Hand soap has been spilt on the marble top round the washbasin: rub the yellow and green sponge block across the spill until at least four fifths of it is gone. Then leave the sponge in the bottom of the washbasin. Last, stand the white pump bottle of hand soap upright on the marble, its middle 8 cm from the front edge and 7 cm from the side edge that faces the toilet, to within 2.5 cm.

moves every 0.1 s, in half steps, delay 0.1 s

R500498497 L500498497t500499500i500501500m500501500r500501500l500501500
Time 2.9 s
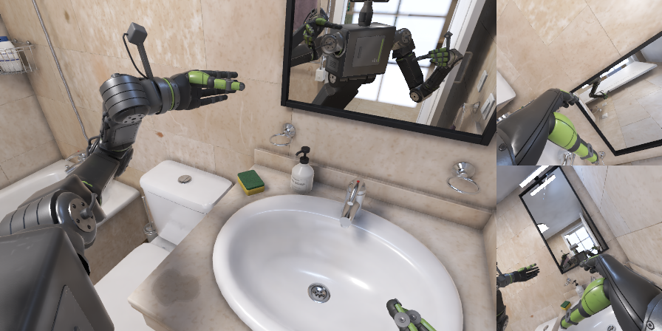C534 R524582283454514588577457548096t515488623i521606624m504606625r487607622l472604602e493647200 L492550398599506512513483402096t515512623i521394624m504394625r487393622l472396602e412597404

L500502503500504503500t500496501i500505501m500505500r500505500l500503502
L499510511501508504500t500495501i500506501r500505500
L499522523504516510500t500495501m500505500r500505500
L499534535505524514500t500493501i500503500m500500501l500503501
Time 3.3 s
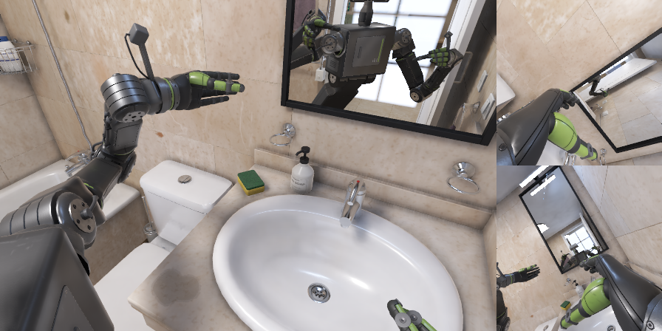C534 R524582283454514588577458548096t515488623i521606624m504606625r487607622l472604602e493647200 L493553400599510506508484402092t515507624i521401625m504399625r488399622l472398604e414606402

L499542544505528517500t500499500i500501500m500502500
L500546545506530519500i500499500
R497498497 L500546545509532519500
L501546547509532519500
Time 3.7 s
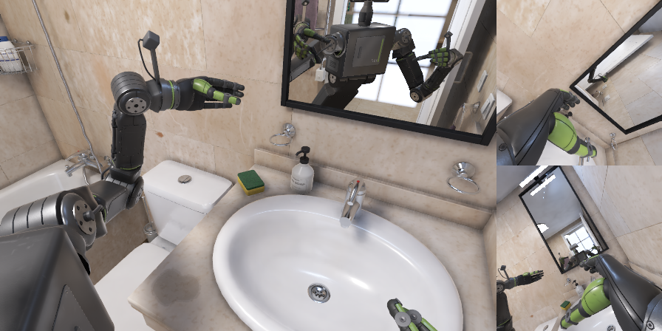C534 R524582283454514588577458548096t515488623i521606624m504606625r487607622l472604602e493647200 L493562408597522487490487401090t515505624i521401625m504401625r488400622l472401605e416618397

L501546547510532518500
L503546546510532518500
L503546546513530518500
L503546546515530517500
